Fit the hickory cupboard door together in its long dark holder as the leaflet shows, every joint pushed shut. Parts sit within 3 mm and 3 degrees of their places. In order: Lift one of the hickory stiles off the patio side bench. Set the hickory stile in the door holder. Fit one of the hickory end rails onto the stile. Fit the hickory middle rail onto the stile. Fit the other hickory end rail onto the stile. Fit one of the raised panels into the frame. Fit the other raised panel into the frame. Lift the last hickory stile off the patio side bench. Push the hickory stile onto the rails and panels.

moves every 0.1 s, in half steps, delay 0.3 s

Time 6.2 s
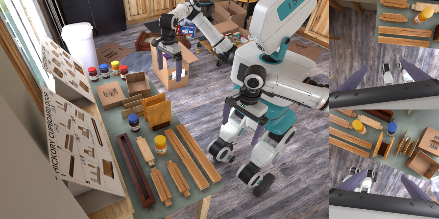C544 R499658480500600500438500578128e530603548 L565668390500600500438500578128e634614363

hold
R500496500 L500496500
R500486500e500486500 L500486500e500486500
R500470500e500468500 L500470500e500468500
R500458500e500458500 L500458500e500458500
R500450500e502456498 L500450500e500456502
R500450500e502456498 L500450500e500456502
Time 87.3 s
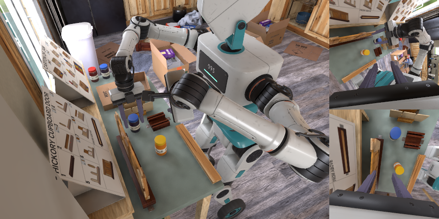C544 R466670407505599486591501541062e466600492 L497615382483570569483429568047e573600316

R598552516506500500500e504496478 L498498498
R594560516506498500500
R592566516506498500500
R588570516506500502500
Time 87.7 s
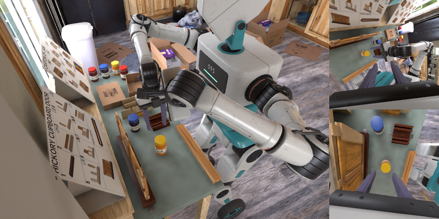C544 R488680411504599490592501540062e468598489 L496613382483570569483429568047e572599317

R586572514506500502500
R582572514508500502500
R576566514506500502500
R564554511504500502500
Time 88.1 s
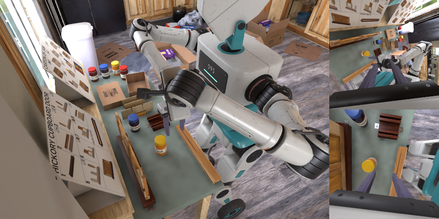C544 R508695415502600495591500541062e469601477 L496613382483571569483429568047e572599317

R548542509504500500500
R532526505
R516514502
R506506502500500500500
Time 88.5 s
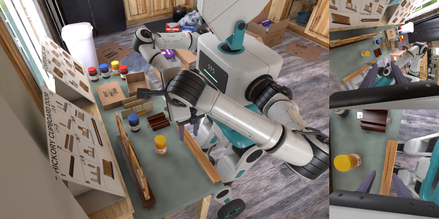C544 R522707417500600500591500541062e473606464 L496613381483571569483429568047e572599317

R502502500
hold
hold
hold
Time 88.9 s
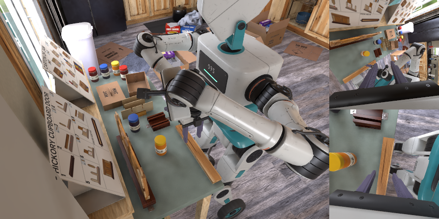C544 R524709418500600500591500541062e474607462 L496613382483570569483429568047e572599317

R500516500
R500534502e504510488
R500546502500498500500e504520484
R498546500
R500538500
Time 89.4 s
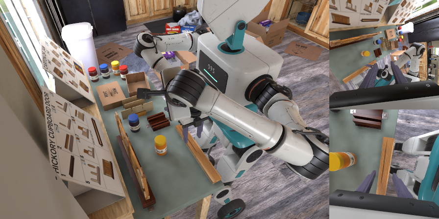C544 R524712418500600500591500540062e474609461 L496613382483570569483429568047e572599317

R500526500500500502472
R500512500
R500504498
R500502500
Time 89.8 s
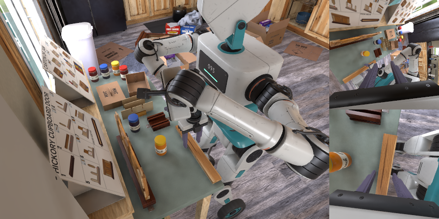C544 R524721418500600500591500541062e475614458 L496613382483570569483429568047e572599317

hold
hold
hold
hold
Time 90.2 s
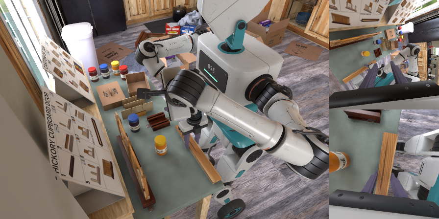C544 R524722418499600500591500541045e475614458 L496613381483570569483429568047e572599317

R500480500
R498456500498498500500
R490430496494494502500
R482414494492486504500
R466414489486474506500
R452422487480464510500
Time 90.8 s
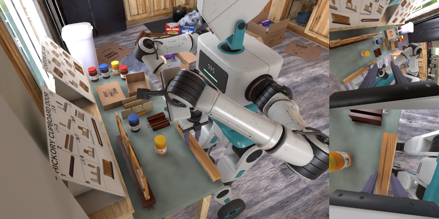C544 R523713417499600498590502543045e474608461 L496613381483570569483429568047e572599317

R446426483476460512500
R446426481476460512500e490460582
R448428483478460512500e490468588
R448428483478460512500e492480590
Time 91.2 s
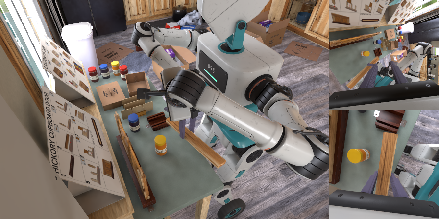C544 R512693414494598481574517566045e471597476 L496613382483570569483429568047e572599317

R448426483476460512500e494490594
R448426483476460512500e496500594
R450426483476460512500e498510588
R450426483476460512500e500518582
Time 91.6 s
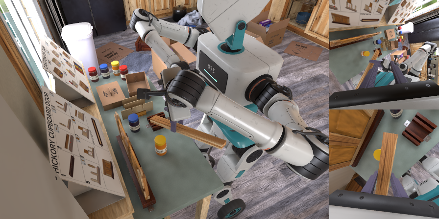C544 R501677410495592462548535580045e469593496 L496613381483570569483429568047e572599317

R450426483476460512500e503522574
R450426485476460512500 L500504502
R452426485476460512500 L498516516
R454428485478462512500 L493534532
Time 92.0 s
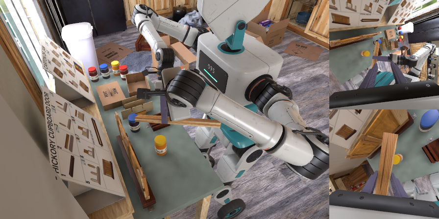C544 R492663407501585447523551583045e469596514 L496613381483570569483429568047e572599317

R458436487480466512500 L487552550
R466446489482470510500 L485562560
R476460494486478506500 L487558556498500500500e482502504
R484474496490486504500 L489546544e488498504
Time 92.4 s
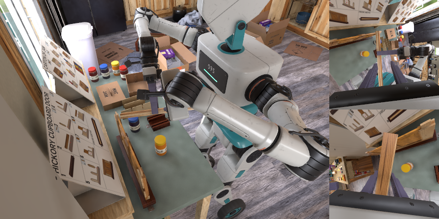C544 R482648404511576436495565576045e468603522 L494620388483571569483429568047e571601316

R490484496494492504500 L493528528
R494490498496496502500 L498516514
R498494498 L500506506
hold
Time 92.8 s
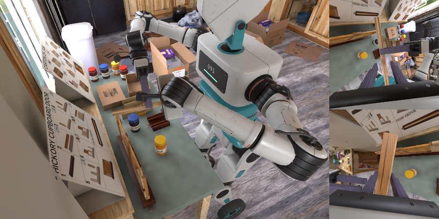C544 R478642403517571432483570569045e468607523 L492630398483571568483430569047e567601317

hold
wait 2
L498510510
L494522520502498500500
L491528528
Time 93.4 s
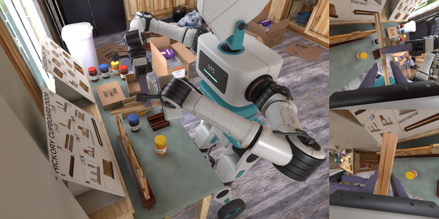C544 R477641403517571431482571568045e468607523 L492631399483571568483430569047e567601317

L493530530
L493532530
L493530528
L494520522
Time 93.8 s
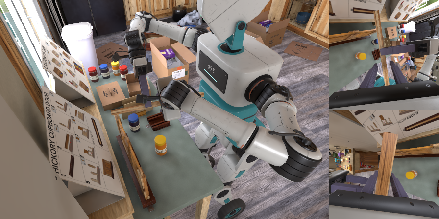C544 R477641403517571431482571568045e468607523 L490637404483571569482429568047e564603318

L496512514500500502461
L500506506
L500502502
hold
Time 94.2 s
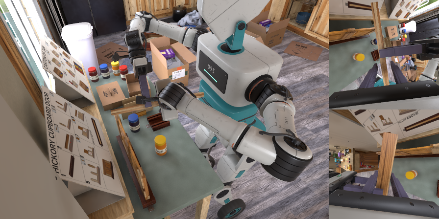C544 R477641403517571431482571568045e468607523 L489641408483571569482429568047e561603318

L500500500
hold
hold
hold
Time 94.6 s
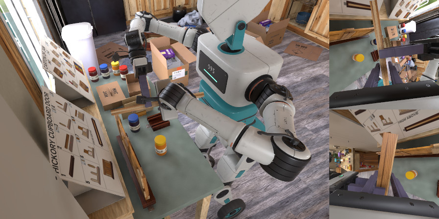C544 R477641403517571431482571568045e468607523 L489642409482571569483429568018e561604318

hold
R500498502500500500519
hold
hold
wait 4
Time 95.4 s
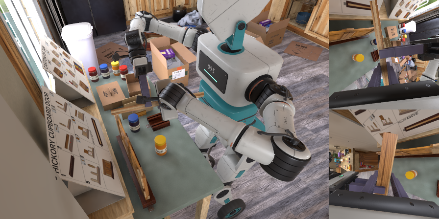C544 R477641403517571431482571568063e468607523 L489642409482571569483429568019e561604318

hold
R498488514 L494500498498494496500
R493472528 L488502496496488494500
R491454546502500502500 L482506492494478490500e500476508
R495444560506502504500 L474510487492468486500e498468512
R507442572514506512500 L468512483492462482500e492466516
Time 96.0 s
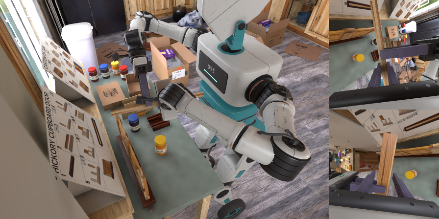C544 R477639405517571431482571568064e469607526 L488642409482572567479430568019e560602319

R518446580522510520500 L464512481490458480500
R522452578526512525500e536442523 L464512481490456480500
R523456570526512523500e534444515 L464512481488456480500
R519466556522510518500 L466514479488456480500
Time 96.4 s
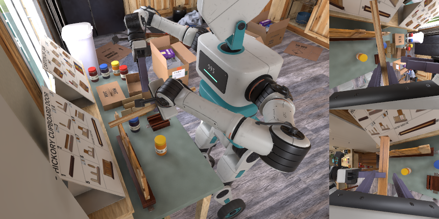C544 R477627419510576436480565574064e475599534 L482645406475578558454438564019e558595322

R515476542516506514500 L466514479490456480500
R509486526510504508500 L466514479490456480500
R504492514506502504500 L466512481488456478500
L466512483488458480500e467464551
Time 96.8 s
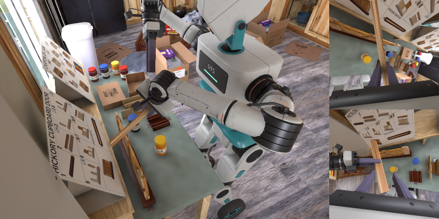C544 R481618433492585449478549584064e481590536 L474648401472586542426453548019e553587330

L468512481490458480500e467468553
L470512479490456480500e465476553
L470512481488456480500
R500500500 L470512483488456480500
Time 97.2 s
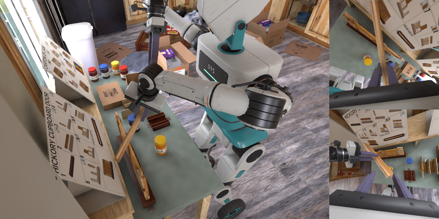C544 R482617436489587452477545586064e481589536 L467651397475593526408469523019e546580340

L472512483490458480500
L472512481490458480500
L472510481488460482500
L476512488490464484500
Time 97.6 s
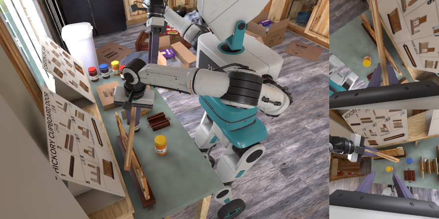C544 R482617436489587452477545587064e481589536 L461654393485598511401486492019e536578353

L482516490492472488500
L490526492496482492500
L494532496498492496500
L498526498
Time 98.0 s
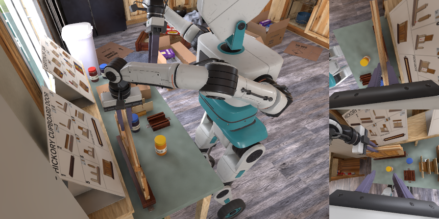C544 R482617436489587452477545587064e481589536 L455656390497600502407498464019e526583363

L500514500
L500506500
hold
hold
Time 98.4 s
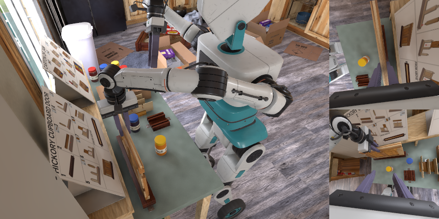C544 R482617435489587452477545586064e481589536 L454662389500600500409500459019e524585364

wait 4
L502498502
hold
L500496500
hold
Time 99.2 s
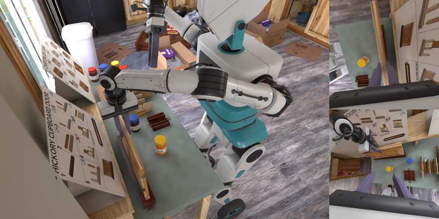C544 R482617435489587452477545586064e481589536 L454663389500600500409500459019e524585364

hold
L500500500
L500504500498500500500
L500508498
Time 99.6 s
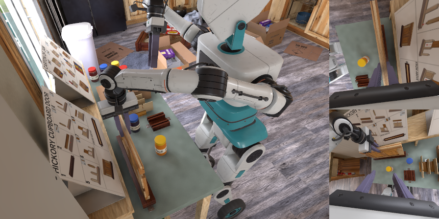C544 R482617435489587452477545586064e481589536 L454663389500600500409500459019e524585364

L502510498498498500500
L502510498e496510492
L500510500e496512492
L500510500
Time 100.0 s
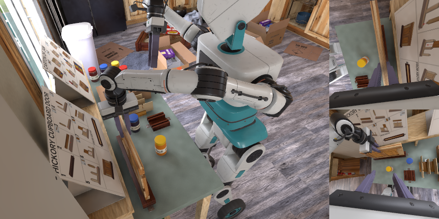C544 R482617436489587452477545586064e481589536 L454664389500600499409500458019e524586364

L500510500
L500510500
L500510500
L500508500
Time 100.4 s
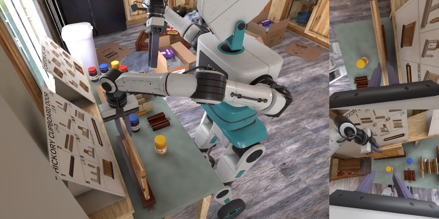C544 R482617436489587452477545586064e481589536 L454667389500600499409500458019e523588363

L500508500
L500510500
L500510500
L500508500
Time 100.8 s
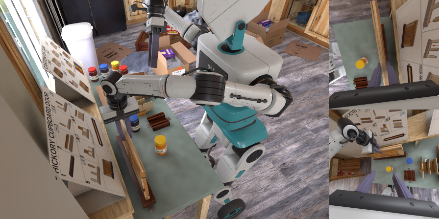C544 R482617435489587452477545586064e481589536 L454669389500600499409499458019e523589362

hold
hold
hold
L500508500500500500525
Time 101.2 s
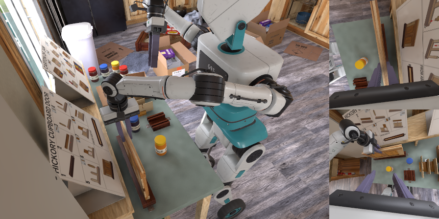C544 R482617436489587452477545586064e481589536 L454670389500600499409499458019e523589362

hold
hold
L500508500
L500502500
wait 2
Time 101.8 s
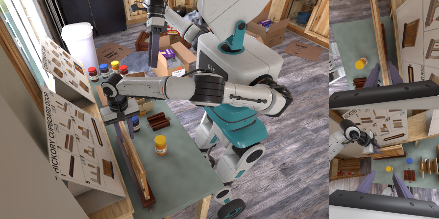C544 R482617435489587452477545586064e481589536 L454671389500600499409500458044e523589362

hold
hold
L500478500
L502456500
L506434498
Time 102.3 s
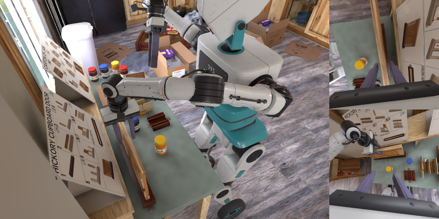C544 R482617436489587452477545586064e481589536 L454671389500600499409499458044e523589362

L516422492
L542428479
L569444465
L585454458e575450445
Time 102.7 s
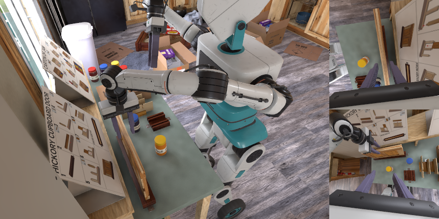C544 R482617436489587452477545586064e481589536 L456658388500600499409499458044e526584362

L591460456
L589464458
L581466462
L567472469
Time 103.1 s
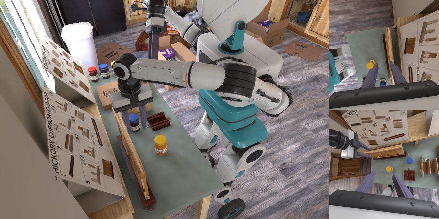C544 R482617435489587452477545586064e481589536 L473647380499600499409498458044e542574350

L548480477
L530490485
L518494490
hold
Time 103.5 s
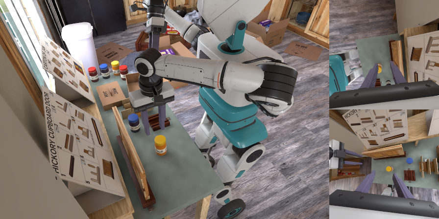C544 R482617435489587452477545586064e481589536 L487641373499600499409499458044e556571342

hold
hold
hold
hold
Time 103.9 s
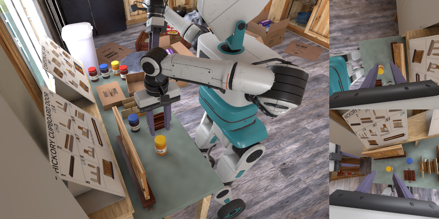C544 R482617436489587452477545586064e481589536 L489640372500600499409499458044e558571341

hold
hold
L500502500
hold
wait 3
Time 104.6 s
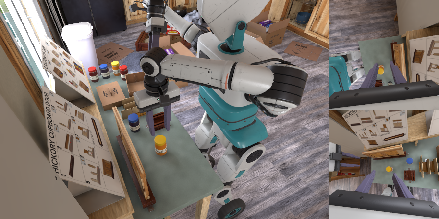C544 R482617436489587452477545586064e481589536 L489640372500600499409499458044e557571341

hold
hold
hold
hold
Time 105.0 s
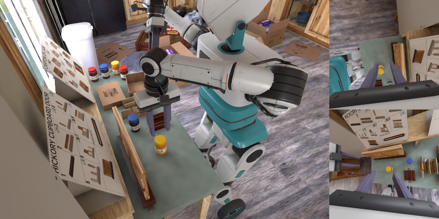C544 R482617436489587452477545586064e481589536 L489640372500600499409499458044e558571341

hold
hold
hold
hold
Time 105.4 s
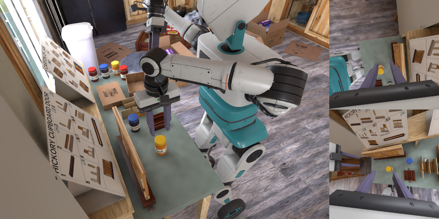C544 R482617436489587452477545586064e481589536 L489640372500600499409499458044e558571341

done
